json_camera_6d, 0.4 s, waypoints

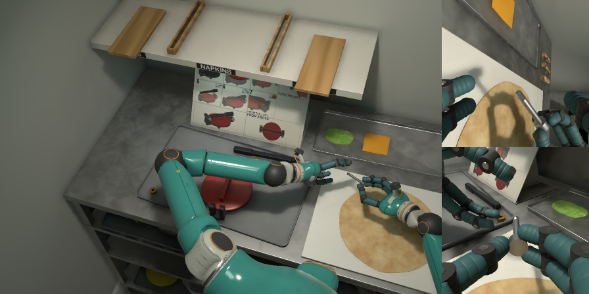R 437 116 1475, -53 -41 74, 81 -50 30, 7, tips 0 -13 145, 12 10 146, -12 12 147. L 359 75 1515, 88 -2 48, 42 -47 -78, 81, tips 0 54 146, 12 -44 146, -12 -44 147. Base. Camera 1374, -7 -62 -78
{"right": {"position": [0.437, 0.116, 1.475], "rotation": [-0.245, -0.761, -0.601, 0.811, -0.501, 0.303], "gripper": 0.007, "thumb": [0.000, -0.013, 0.145], "index": [0.012, 0.010, 0.146], "middle": [-0.012, 0.012, 0.147]}, "left": {"position": [0.359, 0.075, 1.515], "rotation": [-0.239, -0.882, 0.407, 0.417, -0.471, -0.777], "gripper": 0.081, "thumb": [0.000, 0.054, 0.146], "index": [0.012, -0.044, 0.146], "middle": [-0.012, -0.044, 0.147]}, "base": [0.000, 0.000, 0.000]}

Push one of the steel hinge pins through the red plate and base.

{"right": {"position": [0.437, 0.116, 1.475], "rotation": [-0.245, -0.761, -0.601, 0.811, -0.500, 0.303], "gripper": 0.000, "thumb": [0.000, -0.002, 0.141], "index": [0.012, 0.003, 0.143], "middle": [-0.012, 0.001, 0.143]}, "left": {"position": [0.344, 0.068, 1.541], "rotation": [-0.011, -1.000, 0.020, 0.321, -0.022, -0.947], "gripper": 0.051, "thumb": [0.000, 0.040, 0.146], "index": [0.012, -0.026, 0.147], "middle": [-0.012, -0.026, 0.147]}, "base": [0.000, 0.000, 0.000]}
